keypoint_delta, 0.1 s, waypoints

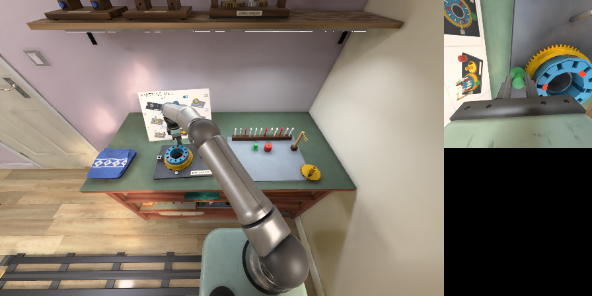R -255 658 604, 1 100 0, 26 0 -97, 26. Base. Head 0 50. Camera 724, 0 77 64, 100 0 0

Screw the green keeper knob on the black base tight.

R502500500498500496495500505 B500499501 E499500
